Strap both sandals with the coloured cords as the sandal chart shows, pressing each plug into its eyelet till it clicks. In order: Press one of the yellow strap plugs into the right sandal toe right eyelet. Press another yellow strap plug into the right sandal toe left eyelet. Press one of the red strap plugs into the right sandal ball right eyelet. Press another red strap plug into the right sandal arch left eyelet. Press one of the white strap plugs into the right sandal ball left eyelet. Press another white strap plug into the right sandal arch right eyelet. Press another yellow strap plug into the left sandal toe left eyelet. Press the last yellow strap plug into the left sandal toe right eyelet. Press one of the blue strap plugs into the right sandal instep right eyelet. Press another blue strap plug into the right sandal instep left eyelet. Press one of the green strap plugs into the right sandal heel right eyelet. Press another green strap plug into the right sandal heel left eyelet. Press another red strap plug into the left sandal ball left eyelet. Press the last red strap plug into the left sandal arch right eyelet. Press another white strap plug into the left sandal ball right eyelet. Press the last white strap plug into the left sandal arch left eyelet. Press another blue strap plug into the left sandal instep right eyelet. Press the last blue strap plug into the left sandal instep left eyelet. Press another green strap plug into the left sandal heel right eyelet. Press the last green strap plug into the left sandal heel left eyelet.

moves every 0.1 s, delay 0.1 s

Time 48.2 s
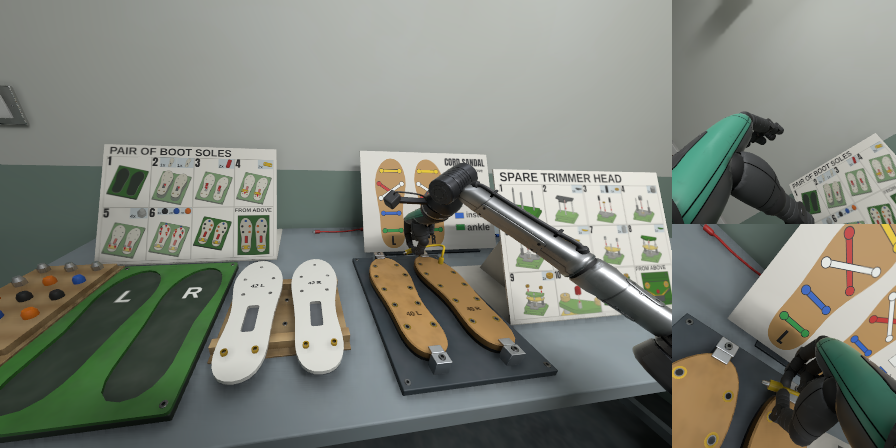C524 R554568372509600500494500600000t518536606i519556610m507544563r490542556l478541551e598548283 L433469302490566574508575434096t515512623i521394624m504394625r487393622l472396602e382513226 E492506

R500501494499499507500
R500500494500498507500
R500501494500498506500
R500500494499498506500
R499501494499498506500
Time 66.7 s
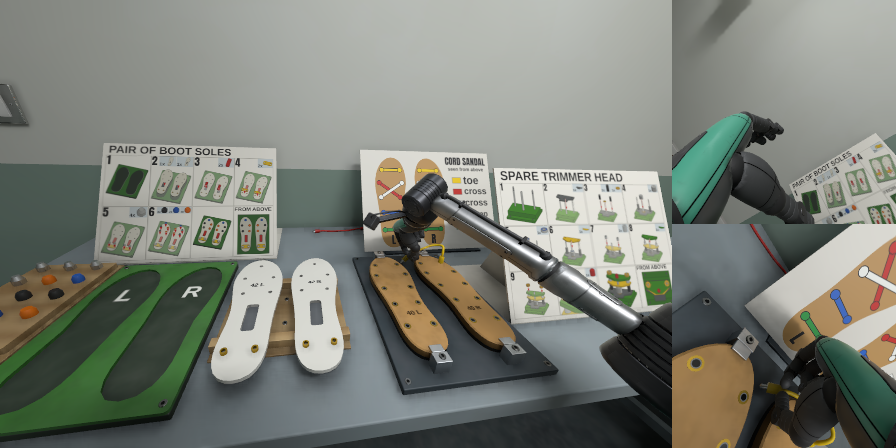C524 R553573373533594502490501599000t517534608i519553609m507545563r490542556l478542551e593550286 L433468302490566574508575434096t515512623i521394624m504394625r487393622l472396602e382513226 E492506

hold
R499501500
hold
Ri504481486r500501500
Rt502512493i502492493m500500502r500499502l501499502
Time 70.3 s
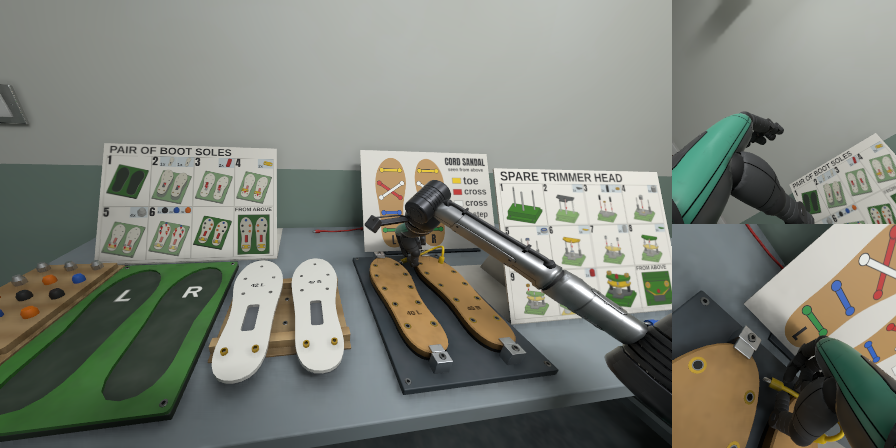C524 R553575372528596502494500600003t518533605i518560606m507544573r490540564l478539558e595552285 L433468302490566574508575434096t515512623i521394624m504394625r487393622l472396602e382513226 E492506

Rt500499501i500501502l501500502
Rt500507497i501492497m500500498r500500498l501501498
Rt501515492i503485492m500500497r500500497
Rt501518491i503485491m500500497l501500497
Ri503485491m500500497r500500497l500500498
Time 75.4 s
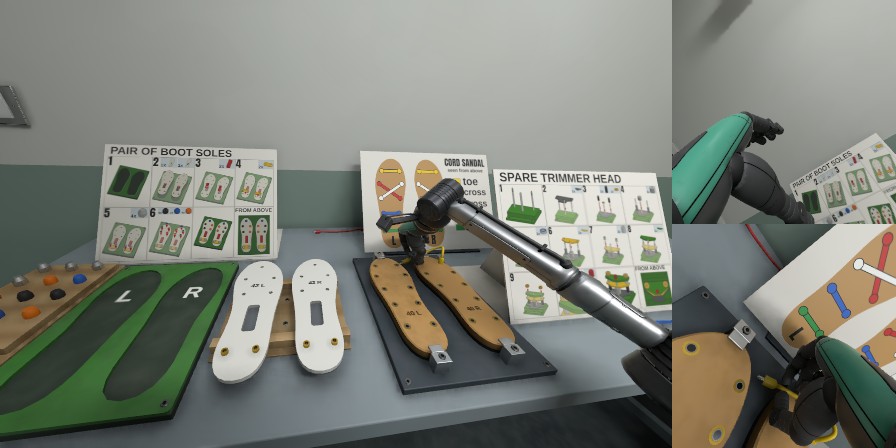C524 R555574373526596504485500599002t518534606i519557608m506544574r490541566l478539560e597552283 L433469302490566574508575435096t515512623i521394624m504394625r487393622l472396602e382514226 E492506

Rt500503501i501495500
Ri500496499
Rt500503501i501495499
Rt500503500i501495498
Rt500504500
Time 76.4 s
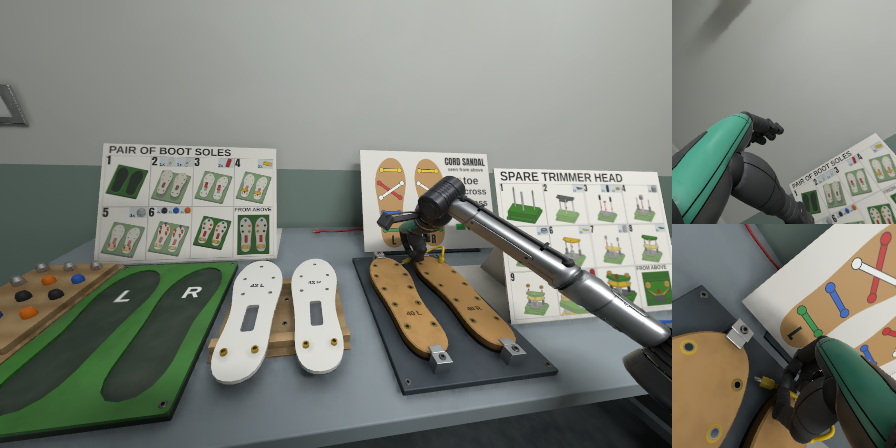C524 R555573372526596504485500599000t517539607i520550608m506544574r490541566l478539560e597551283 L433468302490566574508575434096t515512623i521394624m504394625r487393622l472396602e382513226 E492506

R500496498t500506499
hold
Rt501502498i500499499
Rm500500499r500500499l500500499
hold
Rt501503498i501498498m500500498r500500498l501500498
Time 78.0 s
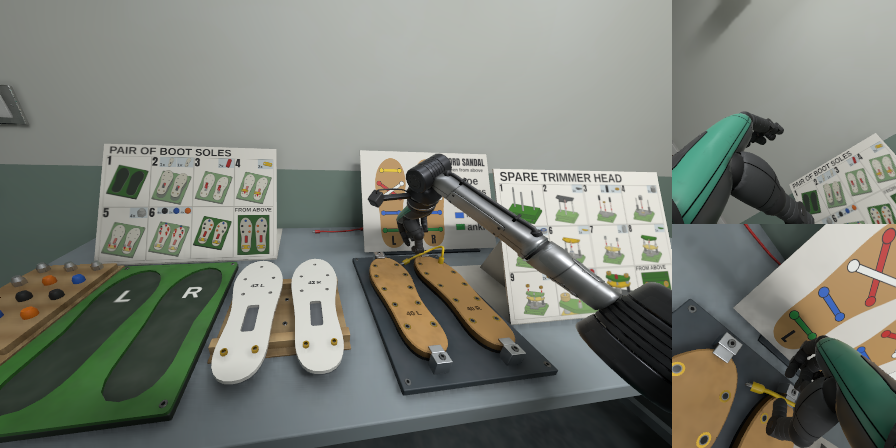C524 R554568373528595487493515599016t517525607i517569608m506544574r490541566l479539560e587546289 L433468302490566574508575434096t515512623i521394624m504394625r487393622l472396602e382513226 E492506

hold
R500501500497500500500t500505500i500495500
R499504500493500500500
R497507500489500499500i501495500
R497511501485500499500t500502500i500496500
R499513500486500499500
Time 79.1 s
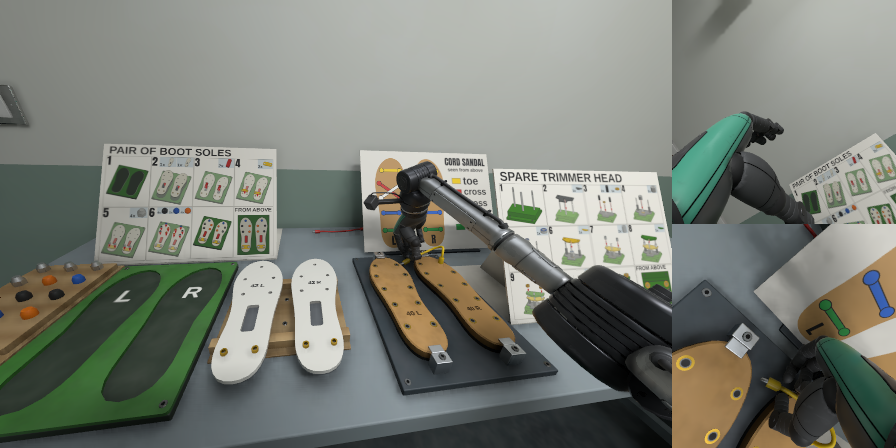C524 R554575372529589464494539592005t518532605i518559607m506544573r490541565l479539559e577544293 L433468302490566574508575434096t515512623i521394624m504394625r487393622l472396602e382513226 E492506

R502502499t500501501i500502501m500500501r500500501l500500501
hold
hold
Rt500500502i500499500
Rt500504501i500495500
hold
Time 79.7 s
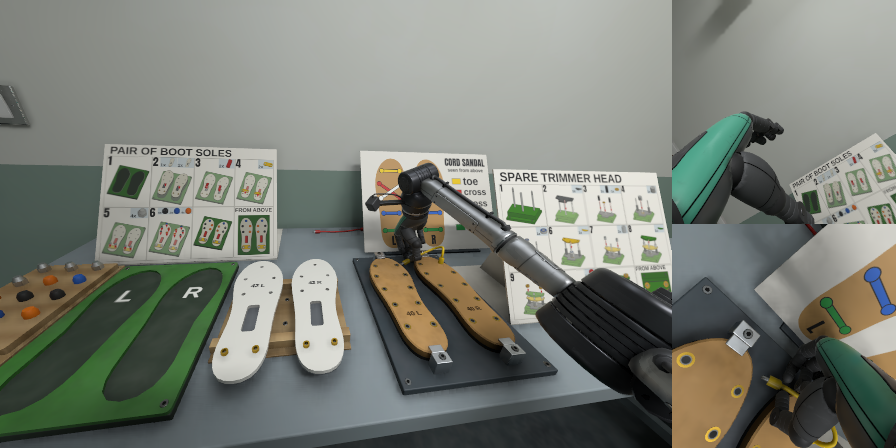C524 R555575372529589464494539592004t518533606i518560608m506544574r490540566l478539560e577544293 L433469302490566574508575434096t515512623i521394624m504394625r487393622l472396602e382513226 E492506

Ri501495500
Ri501495500
Rt499497500i500495500
Ri500495499
Rt500503498i501496497r500500499
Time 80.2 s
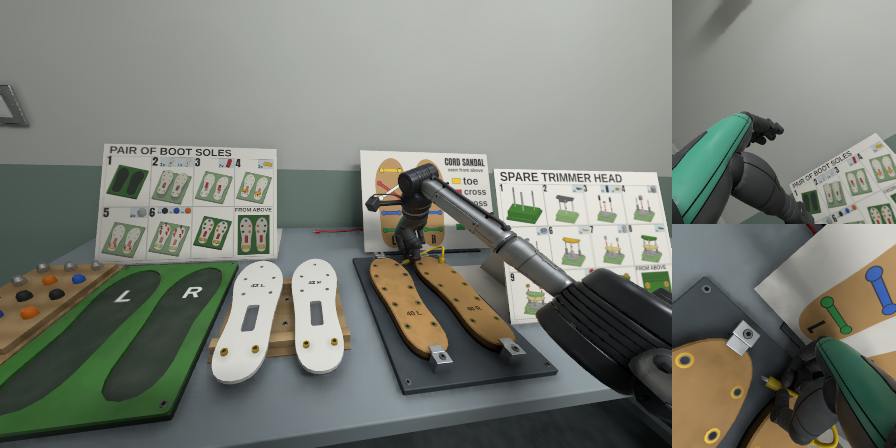C524 R555576372529589464494539592000t518536606i519553608m506544574r490540566l478539560e578544293 L433468302490566574508575434096t515512623i521394624m504394625r487393622l472396602e382513226 E492506

Rt500511495i502490493m500500497r500500497l501500497
Rt501518491i503485489
Rt501516491i503486490m500500497r500500497
R501499500t501513493i502487492m500500497r500500497l501500497
R501496500t501512494i502489493m500500497
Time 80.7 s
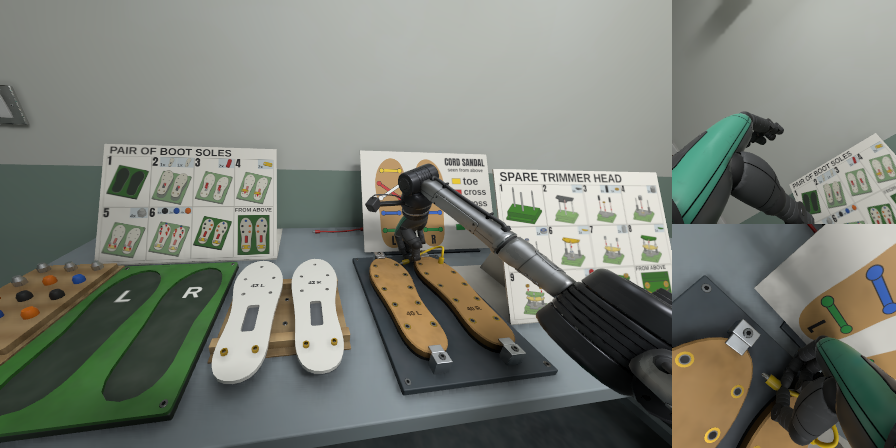C524 R555576372529589464494539592000t518538605i519552607m506544571r490540563l479539557e578544293 L433468302490566574508575434096t515512623i521394624m504394625r487393622l472396602e382513226 E492506

R501493498t501509496i502491495m500500497r500500497
R501490495t500506497i501494496m500500497l500501498
R501491495t500504498i501496498m500500499r499501499l499501499
R500495497m500500501r499501501l500501501
Re501496500
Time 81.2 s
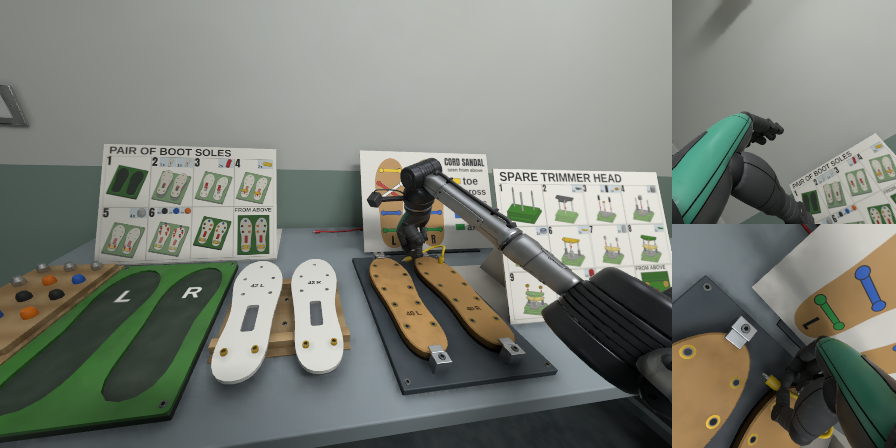C524 R555573370529589464494539592000t518537606i519552608m507544567r490541560l479540554e579543293 L433468302490566574508575434096t515512623i521394624m504394625r487393622l472396602e382513226 E492506

Ri501495497
Ri501494497r500500499
Rt500506497m500500499l500500499
Ri501493496m500500498r500501498l500500498
R500497500t500507496m500500497r500501498
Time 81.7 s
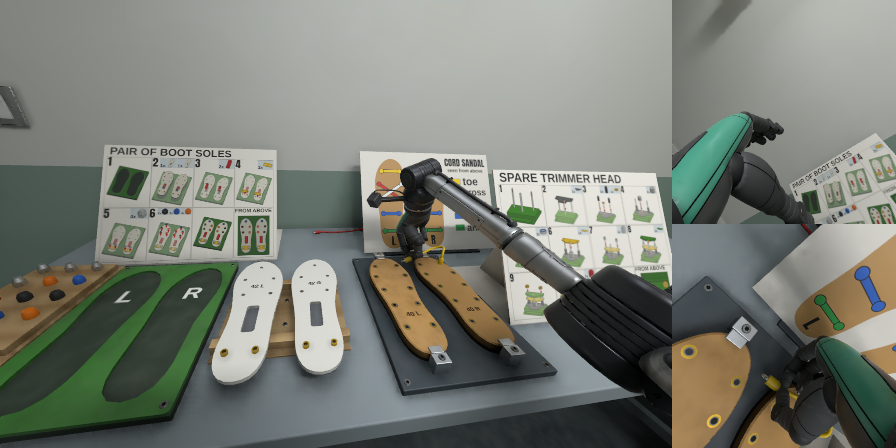C524 R555573370529589464494539592000t518537606i520552608m507544568r490541560l479541555e579543292 L433469302490566574508575434096t515512623i521394624m504394625r487393622l472396602e382514226 E492506

R500484500500500499500t500508496i501492495r500501498l500501498
R500472499501499497500m500501498r500501498
R499470498504496492500t501509495i502491494m500501498r500501498l500501498
R500477497506493487500m500501498r500501498
R501485497507491484500i502491495
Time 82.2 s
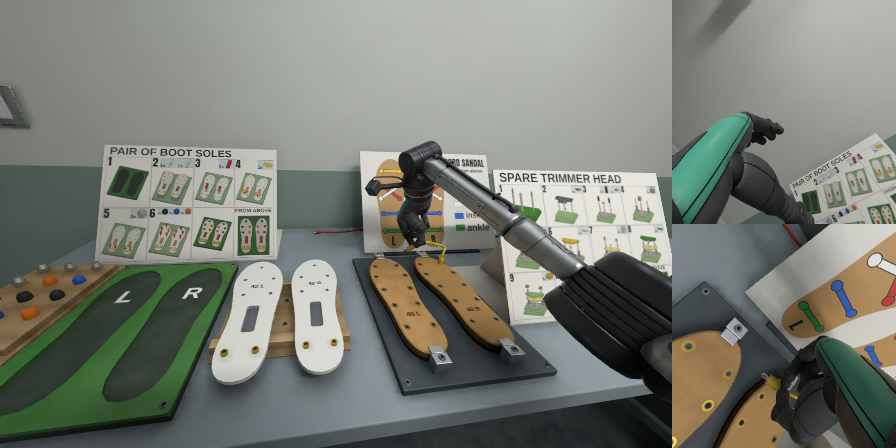C524 R555562370540587470493535593000t518537606i519552608m507545564r490543557l478542552e578538293 L433469302490566574508575434096t515512623i521394624m504394625r487393622l472396602e382514226 E492506

R502492496507491484500t500506498i501494497l501500500
R502495496507491484500t500504498i501495497m500499503r500499502l501499502
R502496496506491483500t500505498m500499504r500499504l501499503
R501496496506491483500m500499505r500499504l500499503
R502496496507492483500t500506497i501494496r500499503l500499502
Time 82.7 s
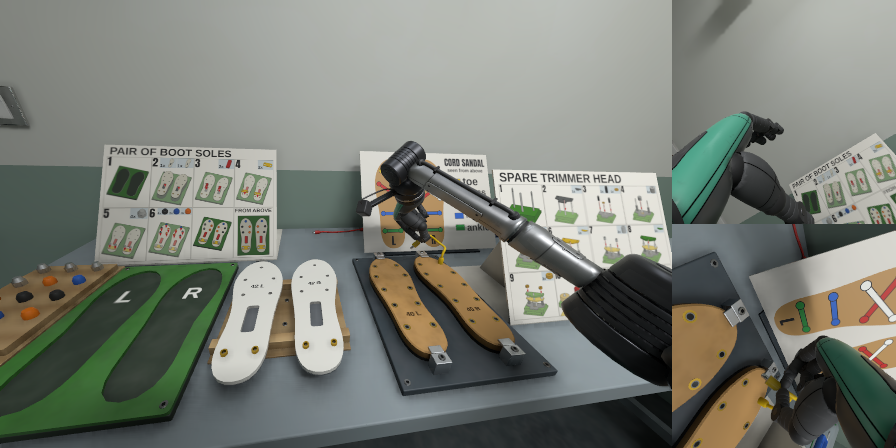C524 R557559369565575487487528595000t518537607i519552609m507544566r490542559l479541553e582539292 L433469302490566574508575434096t515512623i521394624m504394625r487393622l472396602e382514226 E492506

R502496496507492484500e511498496
R502496496507491484500t500507496i501493495
R502495496507491484500t500508496
R502496497507491484500i502492495
R502497497506492485500t500506497i501494496
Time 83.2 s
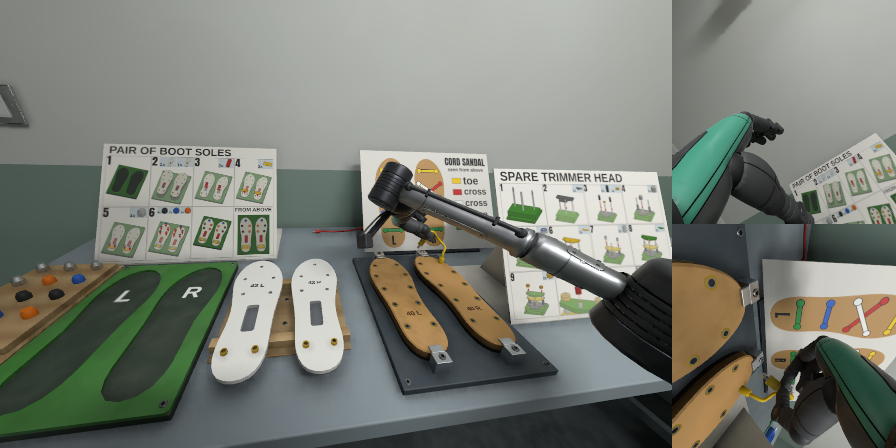C524 R559555368584553507479520596000t518537607i519552608m507544569r490541561l478540555e587538289 L433468302490566574508575434096t515512623i521394624m504394625r487393622l472396602e382513226 E492506

R503497497505493486500t500505498i501495497l501500501
R502497497504494489500m500500501
R502498498503496492500r500500501
R500499499502498496500
R500500499t500506497i501494496m500500499r500500499l500500499
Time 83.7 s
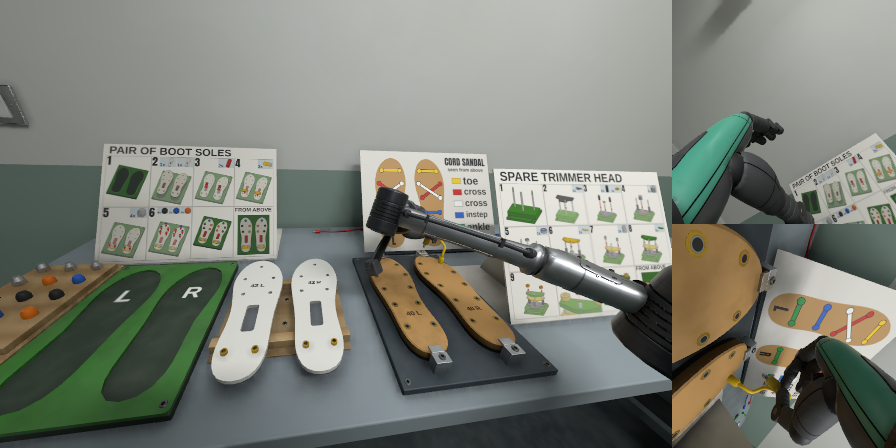C524 R560554367592534520473517595000t518537607i519552609m507544569r490541562l479540556e591539287 L433468302490566574508575434096t515512623i521394624m504394625r487393622l472396602e382513226 E492506

Ri501493496m500500498r500501498
Rt500507496m500500497l500501498
R500501500r500501498
R501506500500500499500t500505498i501495497m500501499
R501512500t500505497
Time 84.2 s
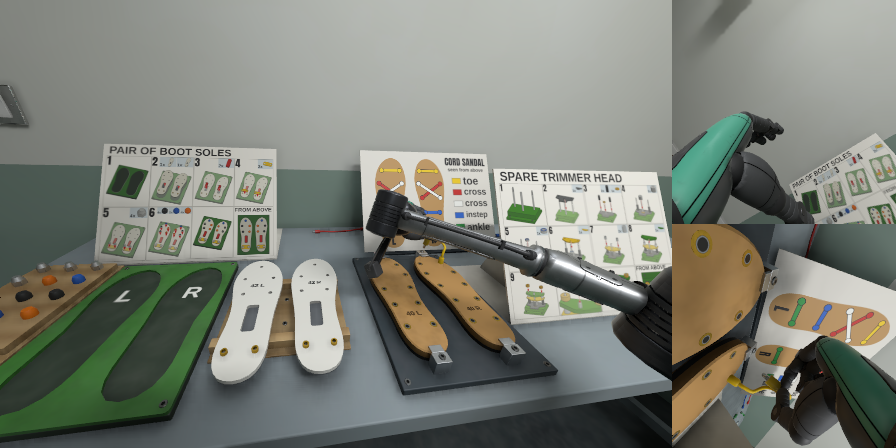C524 R560554367592534520473517595000t518537607i519552609m507544567r490542560l479541554e592539287 L433468302490566574508575434096t515512623i521394624m504394625r487393622l472396602e382513226 E492506

R501518500500500498500t500506497i501494496
R500520501501500498500i501493496
R500518500501500498500t500507496m500500499l500500499e500504500
R500513500t500505498i501495497
R500507500m500500501l500500501
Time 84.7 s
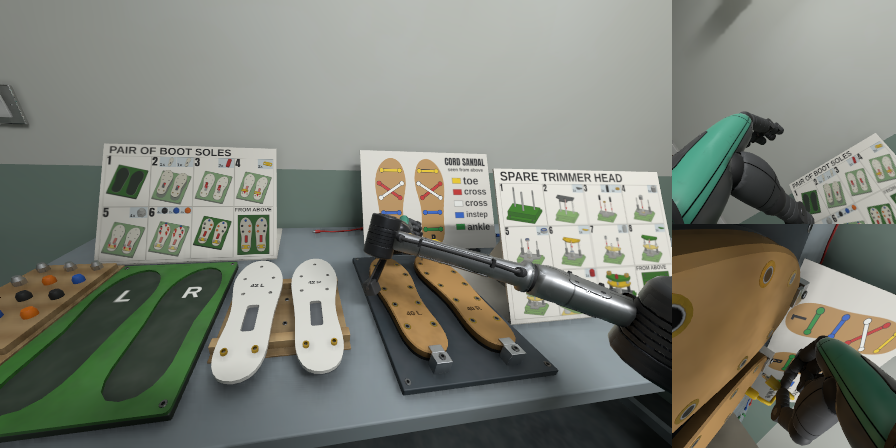C524 R560563367593531520474517595000t518537607i519552608m507544566r490542559l479541553e592542287 L433468302490566574508575434096t515512623i521394624m504394625r487393622l472396602e382513226 E492506

R500506500r500499501
R499503499
R499502498m499499501
R498502498l501499501
R498502498t500505497
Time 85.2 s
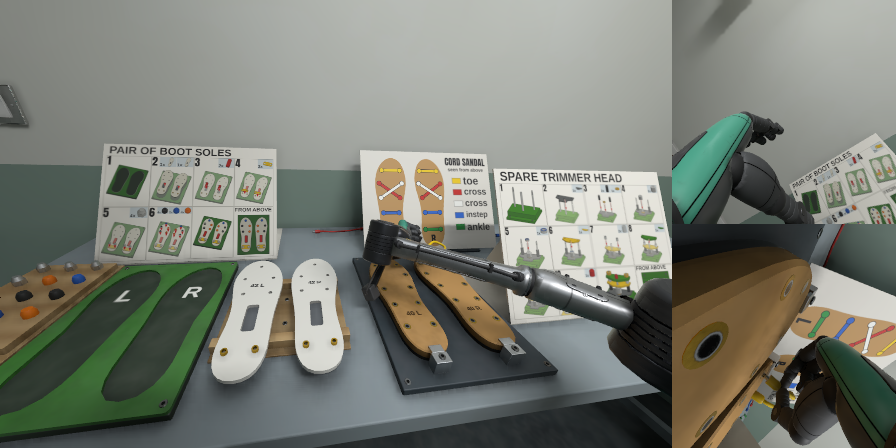C524 R560565367593531520474517595000t518537607i519552609m506544567r490541560l478541554e591543287 L433468302490566574508575434096t515512623i521394624m504394625r487393622l472396602e382513226 E492506

R497502498t500506497i501494496
R496502499
R495503499t500507496i501493495l500500499
R495503499i502492495
Rt501508496
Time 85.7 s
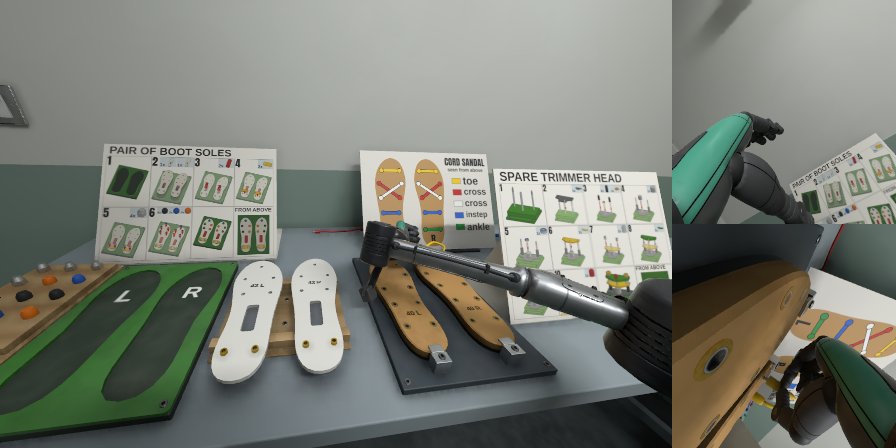C524 R559565367593531520474517595000t518537607i519552609m506543568r490541560l479540555e591543288 L433468302490566574508575434096t515512623i521394624m504394625r487393622l472396602e382513226 E492506

Rt501509495i502491494
Rt500509495i500490493
hold
Rt501510495i502489493
Rt501507496i502492494
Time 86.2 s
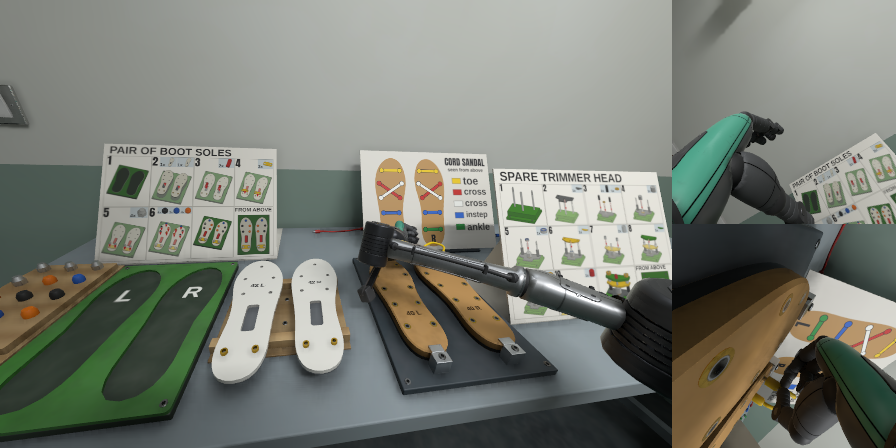C524 R558565367593531520474517595000t518538606i519552609m506543568r490541560l479540554e590543288 L433468302490566574508575434096t515512623i521394624m504394625r487393622l472396602e382513226 E492506

R500505500t500504498i501495497l500500501
R501507500m500500501r499500501
R500509500m500500502r499500502
R500510500
R499511500t501505497i501493495r500500501l501500501
R500510500
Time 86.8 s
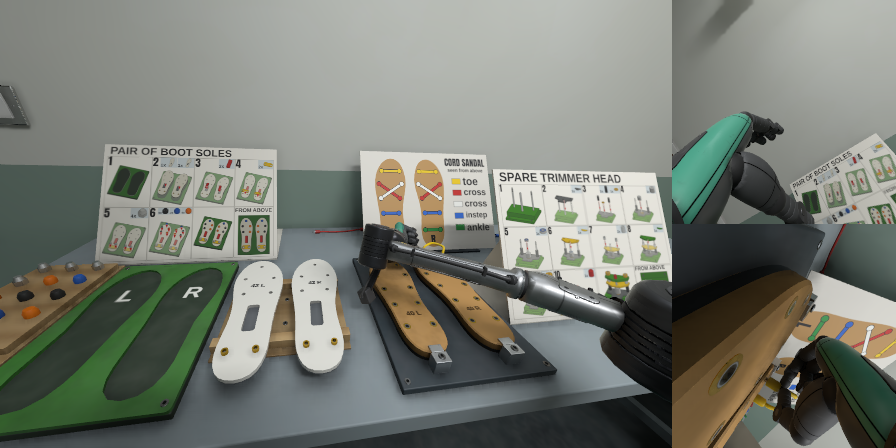C524 R558566367593531520474516595000t515537606i519553610m506543569r490541562l478540555e590544288 L433468302490566575508575435096t515512623i521394624m504394625r487393622l472396602e382513226 E492506

R500509499t504507497i502491494
hold
R500505499
Rt504509497i502490493m500501499r500500499l500500499
hold
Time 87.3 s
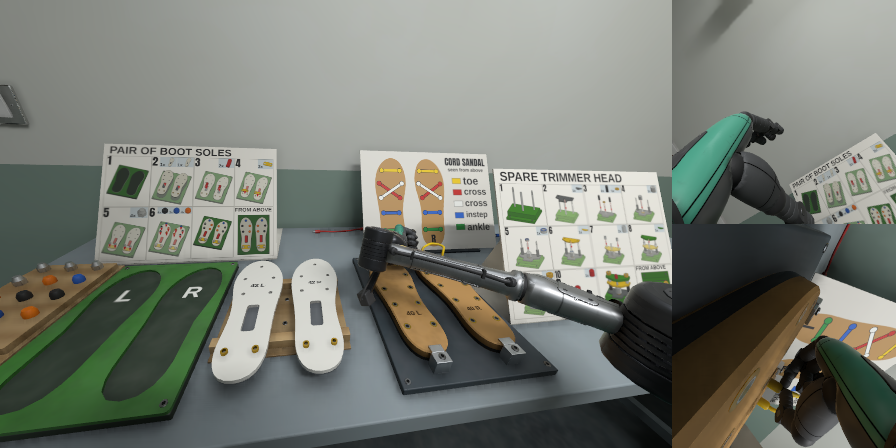C524 R558568367593531520474516595000t514537606i519553610m506543569r490541562l479540556e590544288 L433468302490566574508575434096t515512623i521394624m504394625r487393622l472396602e382513226 E492506

R500502500t504510496i502488492r500501498
R500501499t503509495
Rt503504497i499493493m500500501r500500501l500500501
R500500499t503497500i500503497m500499504l500500502
Rt503494502i499508498m500501504r500501503l500500503
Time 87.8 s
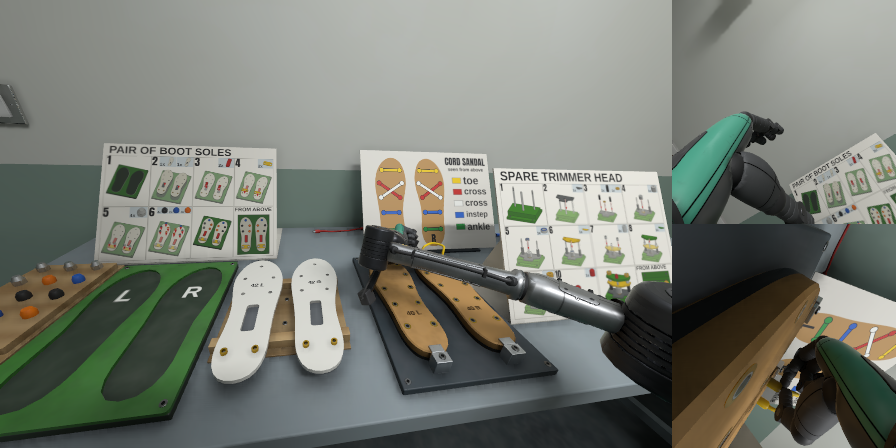C524 R559567366593531520474517595000t515538605i519554609m506544569r490541561l478540556e591544288 L433468302490566574508575434096t515512623i521394624m504394625r487393622l472396602e382513226 E492506

Rt502493502i499509499m500500502r500500503l500500502
Rt501495501m500500502l500500502
Rt500498499i499502500
Rt500500499m500500502r500499501
R499499500t500496500i500504500r500499501
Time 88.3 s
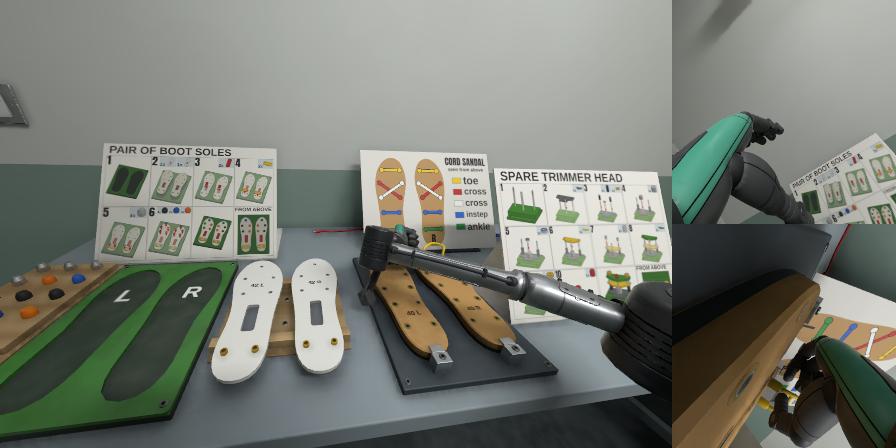C524 R558568366593531520474517595007t518531606i518563608m506544573r490541564l478540559e590544288 L433468302490566574508575434096t515512623i521394624m504394625r487393622l472396602e382513226 E492506

R496498499t499494500i499506500m500500501l501499501
R493495498r500500501
R491489498r500500501
R491483498
R494476498500500501500
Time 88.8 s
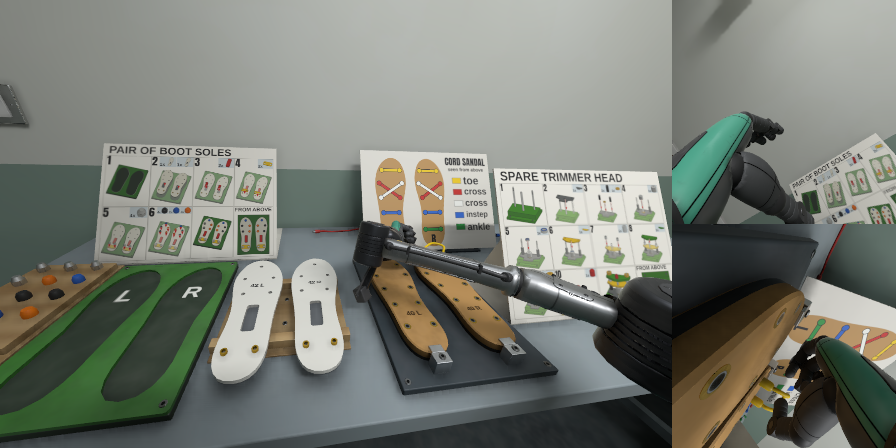C524 R555563366593531520474517595016t517526606i517568608m506544574r490540566l479539560e588543289 L433468302490566574508575434096t515512623i521394624m504394625r487393622l472396602e382513226 E492506

R496471499501500503500
R494469499502501509500e498486501
R491472498502502515500
R490476498503503518500
R490481498503503518500
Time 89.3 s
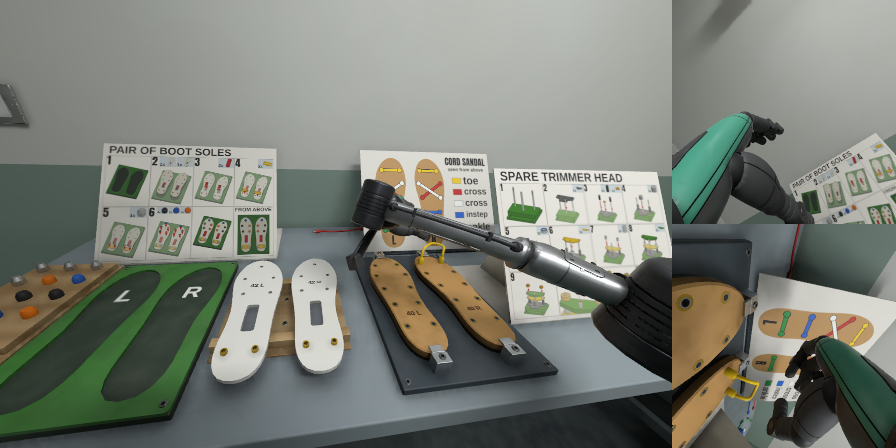C524 R552551365588544520473511596016t517525606i517569608m506544574r490540566l479539560e587538289 L433468302490566574508575434096t515512623i521394624m504394625r487393622l472396602e382513226 E492506

R490484498503503517500
R490484498504503517500
R490484497504503517500
R490484497503502518500
R491485497503502518500
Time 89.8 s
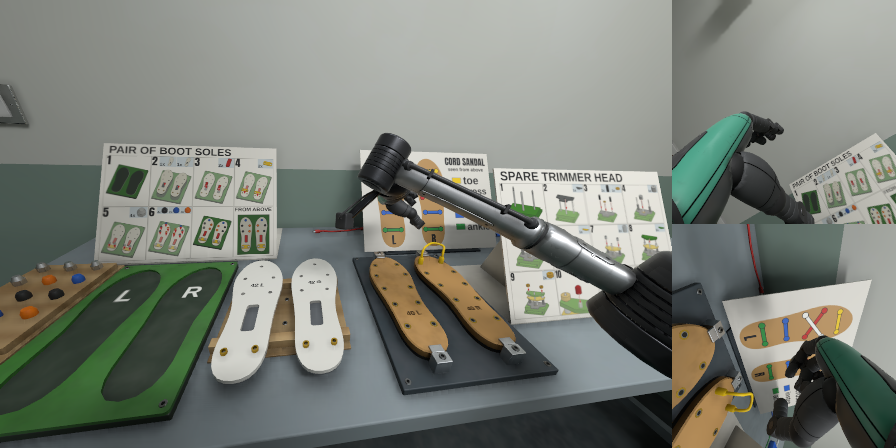C524 R546543364571568519477496597016t517525606i517569608m506544574r490540566l479539560e586537290 L433468302490566574508575434096t515512623i521394624m504394625r487393622l472396602e382513226 E492506

R491485498503503517500
R491485498503503517500
R491485498504503517500e502497499
R491485497504502518500
R491485497503502517500
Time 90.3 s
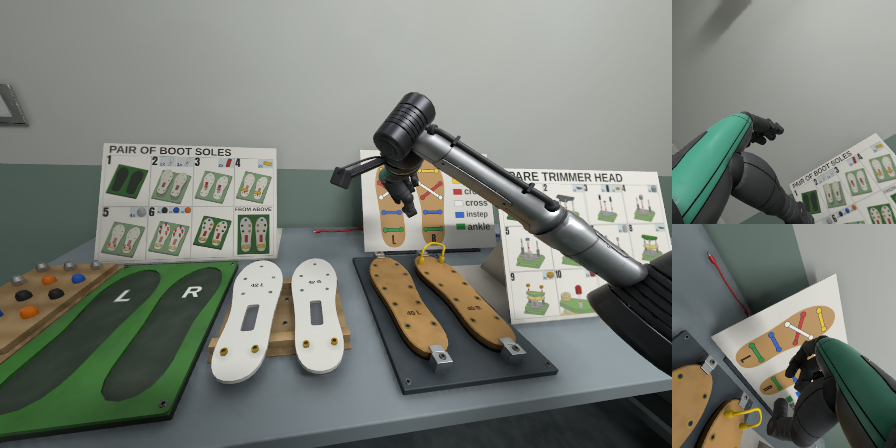C524 R540536363547585521485484598016t517525606i517569608m506544574r490540566l479539560e586536290 L433468302490566574508575434096t515512623i521394624m504394625r487393622l472396602e382513226 E492506

R492486497503502516500
R493489498503502514500
R495491498502502512500
R496493499501502508500
R497496499501501504500
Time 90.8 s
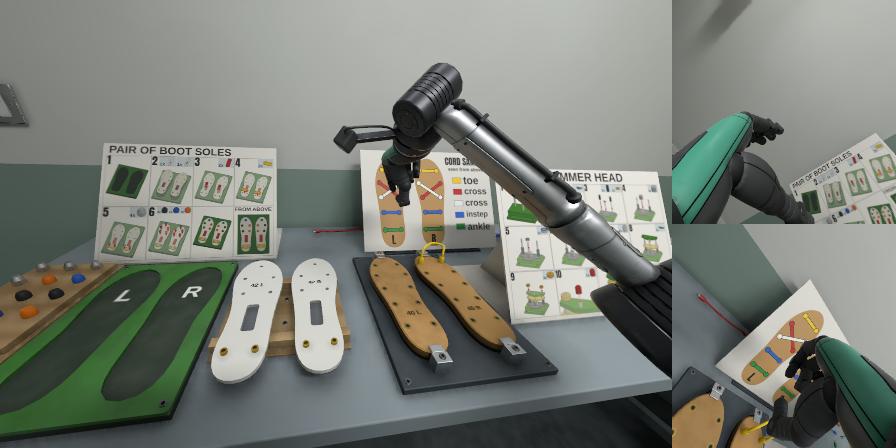C524 R535531362525594524493477597016t517525606i517569608m506544574r490540566l479539560e587537289 L433468302490566574508575434096t515512623i521394624m504394625r487393622l472396602e382513226 E492506

R499498500
hold
hold
B501501500
B506504500
B515510501
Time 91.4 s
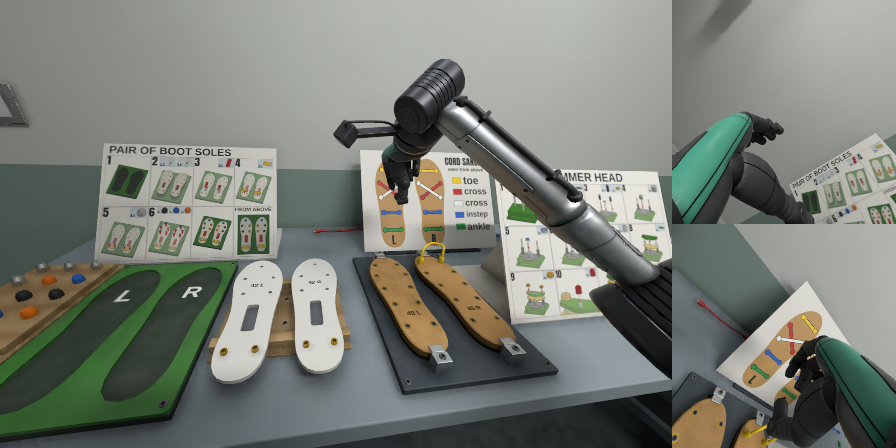C524 R535530362523594525494476597016t517525606i517569608m506544574r490540566l479539560e587537289 L433468302490566574508575434096t515512623i521394624m504394625r487393622l472396602e382513226 E492506

B523515502
B528518502
B529519501
B526517501
B519513501
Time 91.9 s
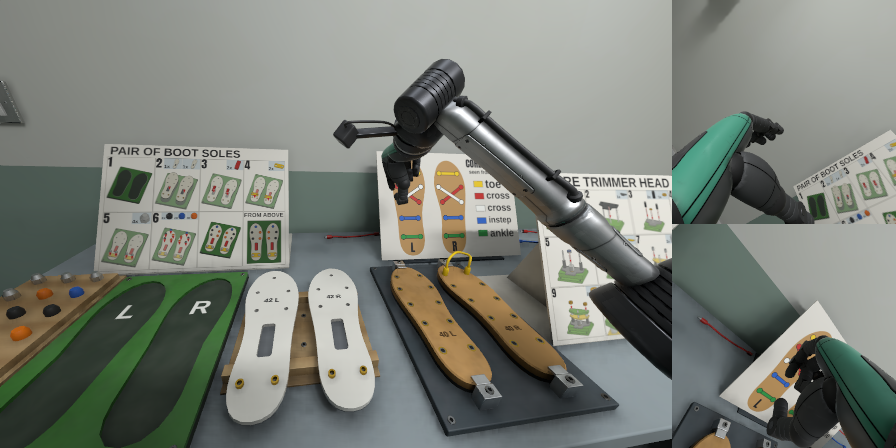C524 R535530362523594525494476597016t517525606i517569608m506544574r490540566l479539560e588536288 L433468302490566574509575434096t515512623i521394624m504394625r487393622l472396602e383513224 E492506

B511508501
hold
hold
hold
hold
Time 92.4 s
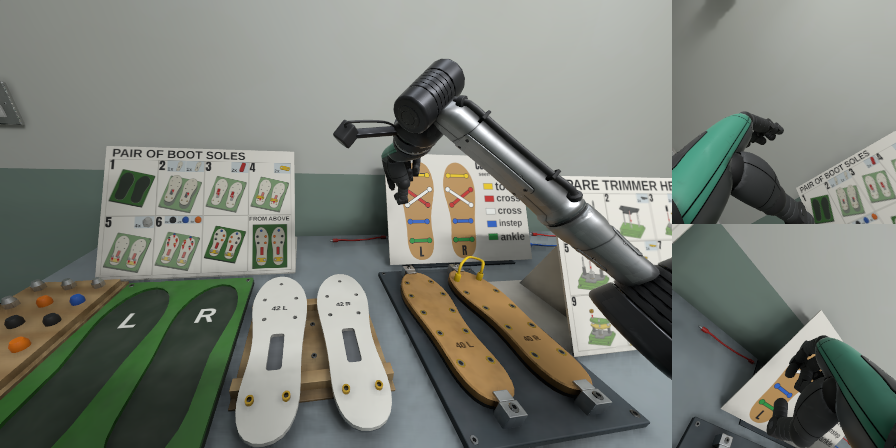C524 R535530362523594525494476597016t517525606i517569608m506544574r490540566l479539560e587537290 L433468302490566575508575435096t515512623i521394624m504394625r487393622l472396602e382513226 E492506

hold
hold
hold
R500500501
R495507508500503504500
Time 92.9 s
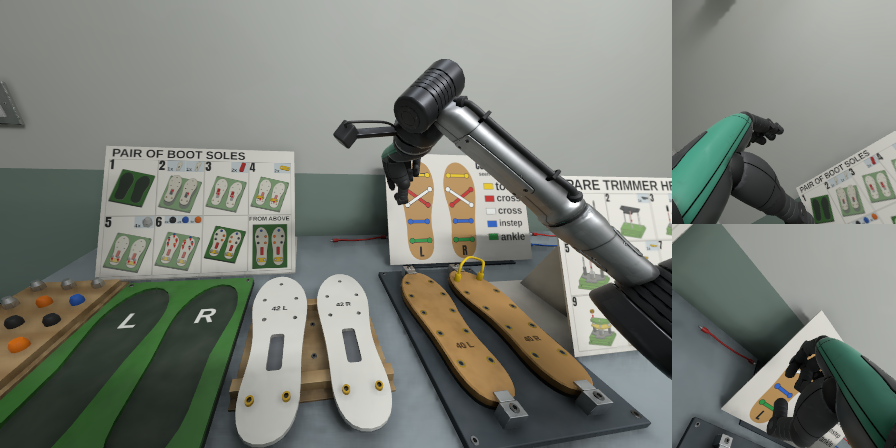C524 R535530362523594525494476597016t517525606i517569608m506544574r490540566l479539560e587537289 L433468302490566574508575434096t515512623i521394624m504394625r487393622l472396602e382513226 E492506

R489515516501506508500
R483522525501508512500
R479527531501510515500
R478529533502511516500
R478530533502511516500
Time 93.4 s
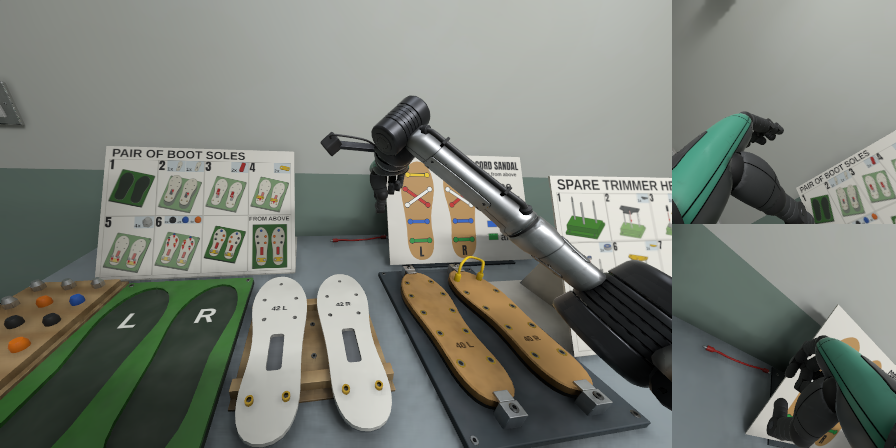C524 R527540373509597524511476596016t517525606i517569608m506544574r490540566l479539560e581541292 L433468302490566574508575434096t515512623i521394624m504394625r487393622l472396602e382513226 E492506

R478530533502511516500
R477530533502511516500
R477531534502511516500
R479533533503511516500e473506503
R483536529502509512500
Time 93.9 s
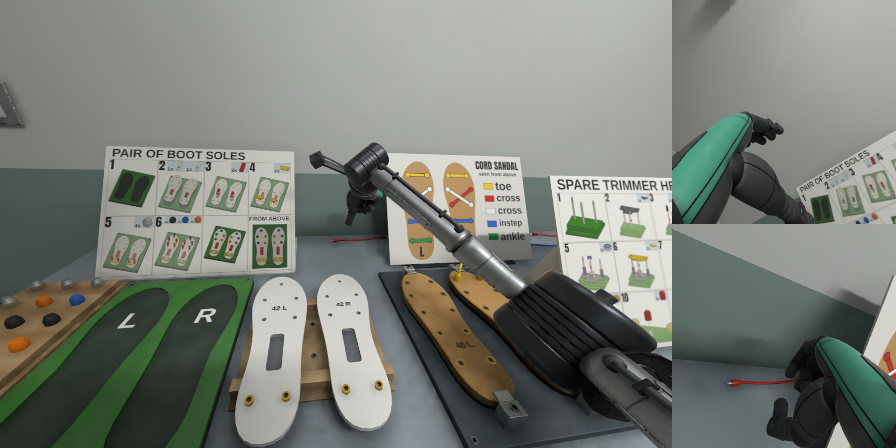C524 R515556391486596526536480591016t517525606i517569608m506544574r490540566l479539560e566547295 L433468302490566574508575434096t515512623i521394624m504394625r487393622l472396602e382513226 E492506

R489536523502506508500
R493532516
R497525511
R499514506501500501500
hold
